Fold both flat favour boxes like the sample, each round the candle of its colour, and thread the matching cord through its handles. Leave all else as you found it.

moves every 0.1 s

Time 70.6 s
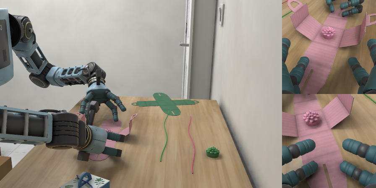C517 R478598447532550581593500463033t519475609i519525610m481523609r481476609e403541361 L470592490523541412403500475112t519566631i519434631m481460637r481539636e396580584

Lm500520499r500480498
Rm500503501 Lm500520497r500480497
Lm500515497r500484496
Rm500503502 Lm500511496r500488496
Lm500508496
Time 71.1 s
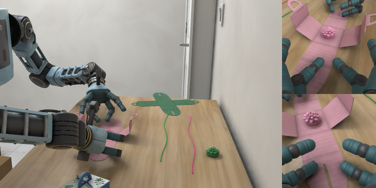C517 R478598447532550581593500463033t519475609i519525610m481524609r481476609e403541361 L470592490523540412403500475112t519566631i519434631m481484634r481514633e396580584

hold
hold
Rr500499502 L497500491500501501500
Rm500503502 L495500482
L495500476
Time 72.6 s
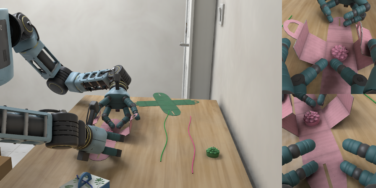C517 R477598447532550580593500463033t519475609i519525610m481524609r481476609e403541360 L482592476500540408400499499112t519566631i519434631m481490631r481509631e420583567

L482496497e497502500
L483494500
Rr500498501 L488493501
Rm500504502 L494494501
Rm500504501
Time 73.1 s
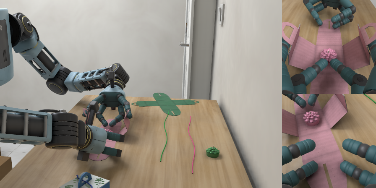C517 R477598447532550580593500463033t519475609i519525610m481524609r481476609e403541360 L476590475493540409400500507112t519566631i519434631m481490631r481509631e419583568

hold
hold
hold
Lt500494500i500501499
Lt500485502i500505501
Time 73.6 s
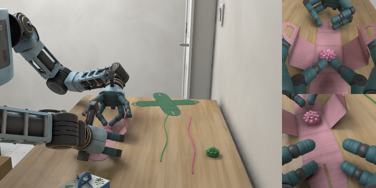C517 R477598447532550580593500463033t519475609i519525610m481525609r481476609e403541360 L476589475493540409400500507112t519565631i519434631m481490631r481509631e419583568

Lt500468504i500520505
Lt500464502i500520505
Lt500467498i500520503
Rm500502502 Lt500466492i500520502
Lt500472491i500520500
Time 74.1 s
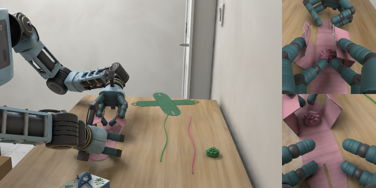C517 R477598447532550580593500463033t519475609i519525610m481525609r481476609e403541360 L476589475493540409400500507042t519516632i519458636m481490631r481509631e419583568

Lt500483495i500520499
Lt500500502i500520498
Lt500507504i500520496
Lt500515506i500519495
Lt500516505i500519494
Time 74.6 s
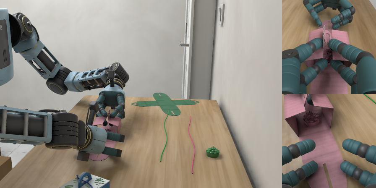C517 R478598447532550580593500463033t519475609i519525610m481524609r481476609e403541360 L476589475493540409400500507007t519509631i519486633m481490631r481509631e419583568

Rr500497501 Lt500507502i500518492
Rr500497501 Lt500497499i500515493
Rr500498501 Lt500489496i500507495
Rr500498501 L499500500t500496499i500500499
Rr500498501 L499501499501500500500t500504501i500496502m500499500
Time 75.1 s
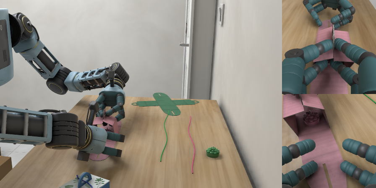C517 R478598446532550580593500463033t519475609i519525610m481524609r481476609e403541360 L476589475493540409400500507000t519514632i519498628m481491631r481509631e419583568

Rr500498501 Li500496502r500501500
Rr500498500 Lt500504501i500497502
hold
hold
hold
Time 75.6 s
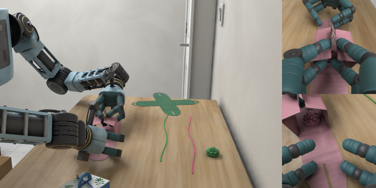C517 R478598447532550580593500463033t519475609i519525610m481524609r481475609e403541360 L476590475493541409400500507008t519519634i519495630m481490631r481510631e419583568

hold
Rm500502502 L500501499t500488497i500501501m500504500r500495500
Rr500499501 Lt500487497
Lt500494498i500499501m500504500r500495500
Lt500497499i500501500m500501500r500499500
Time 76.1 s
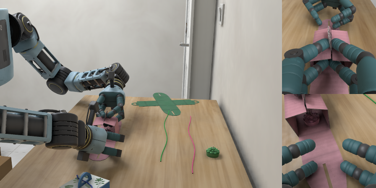C517 R478598446532550580593500463033t519475609i519525610m481524609r481475609e403541360 L476590475493541409400500507000t519510632i519494631m481492631r481507631e419583568

L499500499500499500500t500491496i500513494m500510495r500489494
Lt500484492i500523486m500520488r500479487
Lt500481489i500528481m500526483r500474482
Lt500484492i500524485m500522487r500478487
R497500497t500505500i500496500m500496500r500505500 Lt500491497i500515492m500513494r500487494
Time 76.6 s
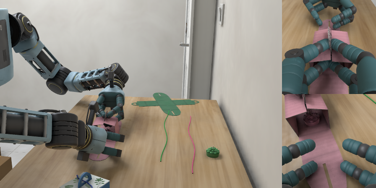C517 R477598446532550580593500463033t519475609i519525610m481524609r481475609e403541360 L476590474494541409400500506000t519508631i519496630m481494630r481504630e419583568

R494497491500500500500e490502496 Lt500493497i500512494m500510495r500490495
R492495478t500505500i500495500m500494500e480502492 L500499501499500500500i500513493
R492495462t500505500i500494500m500494500r500505500e474501490 L499496501498500500500
R493497457t500502499i500497498m500497498r500503499 L499493502496500500500
R496501463t500506496i500490494m500490494r500510494 L499490503494500500500
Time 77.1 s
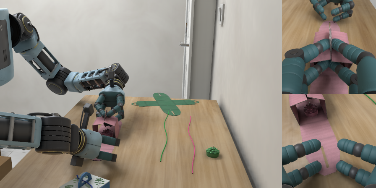C517 R475597436532550580593500463019t519483609i519518609m481518609r481482609e395541357 L476589474494539408400500506000t519509631i519496630m481494630r481505630e418583568

R497503476500500500500t500502499i500496498m500496498r500503498 L500489504492500500500
Rt500505497i500492496m500492496r500507496e494504499 L500489505490500501500
R499502496t500498502i500503503m500503503r500497503 L499491504491500501500
Rt500498502r500497503 L499494503
hold
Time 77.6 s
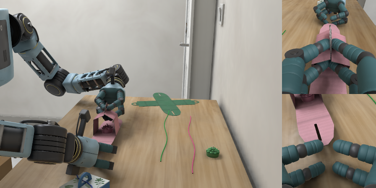C517 R475598430532550580593500463011t518486607i519513607m481512607r481487607e392542357 L477585476494529404400499506000t519509631i519496630m481494630r481505630e416585568

hold
hold
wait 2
R499499502
hold
hold
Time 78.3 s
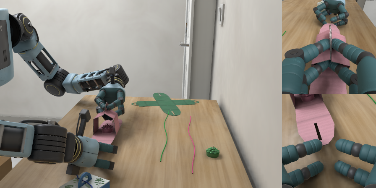C517 R475598430532550580593500463016t519484609i519516609m481516609r481484609e392542357 L477585476494528404400499506000t519509631i519496630m481494630r481505630e416585568

hold
hold
R499500511 L498499501499499499500
R500500521 L498499501499498499500
R501500530 L498500501
R501497532 L499502501500499500500
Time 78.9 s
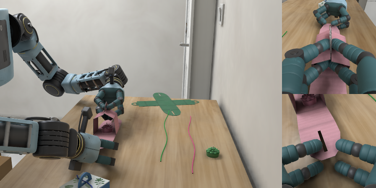C517 R475598437532550580593500463016t519484609i519516609m481516609r481484609e394543357 L476585476496527404400500505000t519509631i519496630m481494630r481505630e415585568

R501486524 L499506500503499500500
R500474517 L499510498506499500500
R499464515500497500500 L499512497509500499500
R499461519500492500500 L498513496510500499500
R500462525500489500500 L499512497509500500500t500492497i500514492
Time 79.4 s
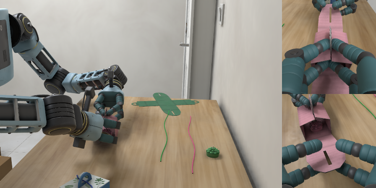C517 R475588444530550581594500465016t519484609i519516609m481516609r481484609e397541358 L476589475496535406400500504000t519509631i519496630m481494630r481505630e416584569

R500466531500488500500 L499509498507500500500
R500471536500488500500e528494512 L500506500
R500476540500488500500e532495516 L499503500503500500500
R500483542500488500500e534497519 L499502500503500500500t500490496i500514492m500512494r500488493
R500489541500488500500 Lt500488495i500517491m500515492r500485492
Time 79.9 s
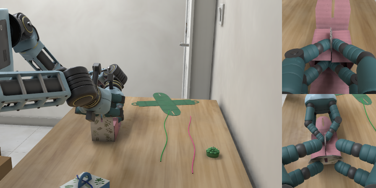C517 R476576460514551585599500484016t519484609i519516609m481516609r481484609e409538363 L476591474496542409400500504000t518510631i519497630m481494630r481505630e418583569

R500495537501490499500 Lt500487494i500519489m500518490r500482490
R499499531501492499500 L499500499t500485493i500521487m500520489r500480489
R500501523 Lt501483491i500523484m500522486r500478486
R500502516500498500500 Lt501481490i500526482m500525484r500475484
R500501509 Li500525483
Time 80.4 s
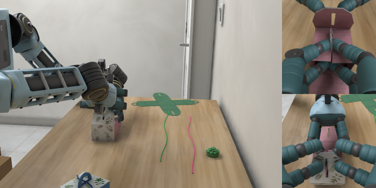C517 R476576471506550586600500493016t519484609i519516609m481516609r481484609e418540370 L476591474496542409400500504000t519509631i519498629m481494630r481505630e418583569

L499500500m500524485
hold
hold
L497500500
L496501500
L496501500
